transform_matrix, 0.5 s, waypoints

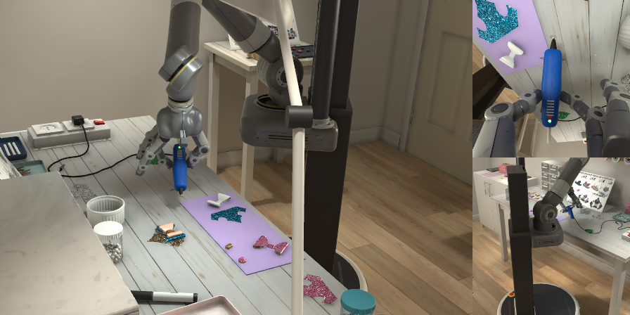R 302 405 855, 6 -30 -95, 98 20 0, 28, tips 0 -28 175, 30 98 175, 0 24 177, -30 98 175. Base. Camera 74 1805 1478, 5 -92 -39, -100 -8 4
matrix: -0.192 0.979 0.062 0.302 0.933 0.201 -0.300 0.405 -0.306 0.000 -0.952 0.855; gripper: 0.028; thumb: 0.000 -0.028 0.175; index: 0.030 0.098 0.175; middle: 0.000 0.024 0.177; ring: -0.030 0.098 0.175
base: 0.000 0.000 0.000

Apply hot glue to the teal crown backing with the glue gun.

matrix: -0.478 0.863 0.163 0.250 0.818 0.505 -0.275 0.445 -0.319 0.002 -0.948 0.859; gripper: 0.013; thumb: 0.000 -0.005 0.167; index: 0.030 0.095 0.176; middle: 0.000 -0.009 0.162; ring: -0.030 0.095 0.176
